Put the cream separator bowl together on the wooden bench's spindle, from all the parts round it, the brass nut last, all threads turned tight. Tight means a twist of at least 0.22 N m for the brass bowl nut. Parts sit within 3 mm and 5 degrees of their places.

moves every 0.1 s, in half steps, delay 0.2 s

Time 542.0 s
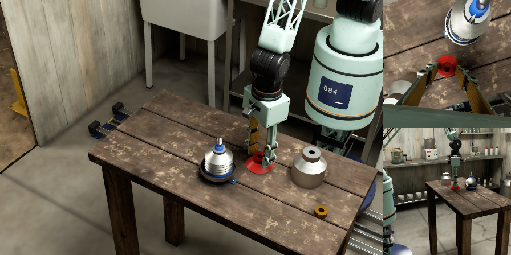C539 R551768544500600500448500586060e584579587

R500500500
hold
hold
hold
hold
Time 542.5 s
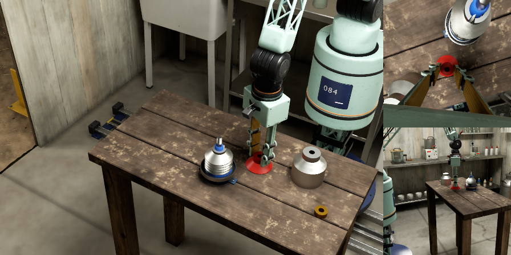C539 R551768544500600500448500586043e584579587

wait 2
R500478500
R500452500
R500418502
R500400500
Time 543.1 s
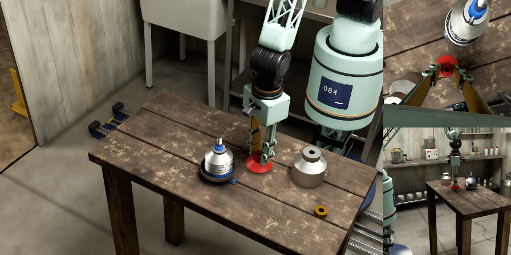C539 R551763544500600500448500586042e586576590

R493386497
R483386495
R461396487
R437410479
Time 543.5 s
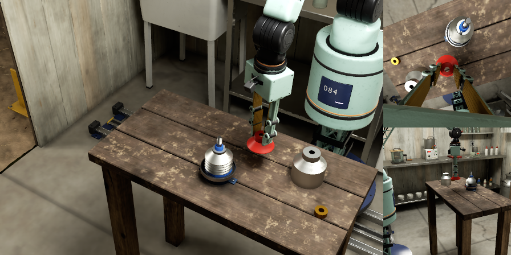C539 R550743544499600499448500586042e594566599

R413440469
R398466466
R394496466
R405518470
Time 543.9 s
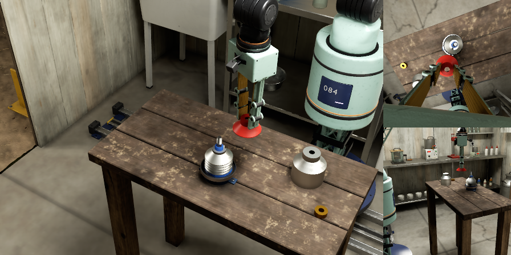C539 R535726539501600500448500586042e594562606

R435536479
R468542490
R489530496
R498516498
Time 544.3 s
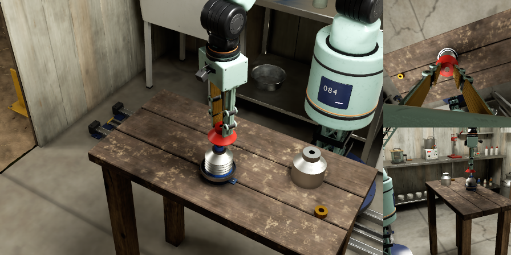C539 R518731534502600501449500586042e580573600

R500506500
hold
R500502500
hold
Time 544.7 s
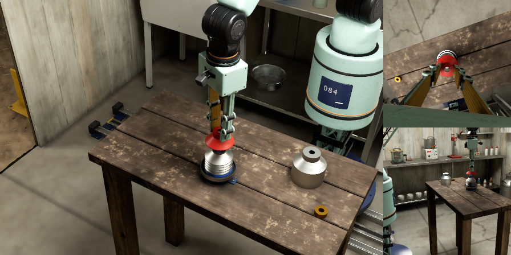C539 R517733534500600500448500586042e580573599

hold
hold
R500512500
R500524500
R500530500
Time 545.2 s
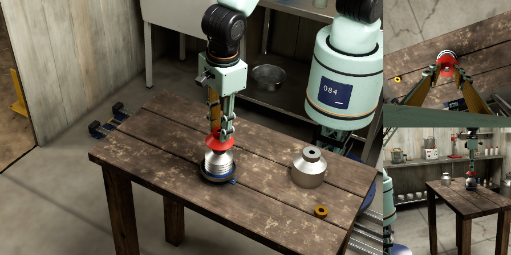C539 R517733534500600500448500586042e580573599

R500528500
R500534500
R500542500
R500534500
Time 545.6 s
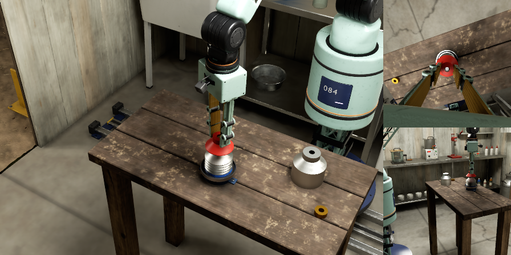C539 R517739534500600500448500586042e578576597

R500516500
hold
R500502500
hold
